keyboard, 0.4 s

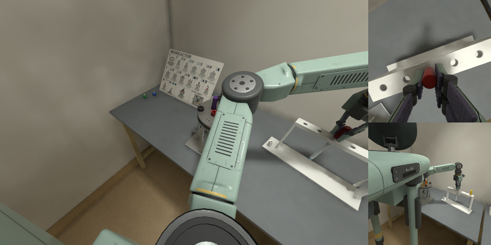R 536 354 308, 16 99 5, 33 0 -94, 17. Base. Head 22 45. Camera 1351, 0 70 71, 100 0 0

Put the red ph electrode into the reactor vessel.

> r58 x17
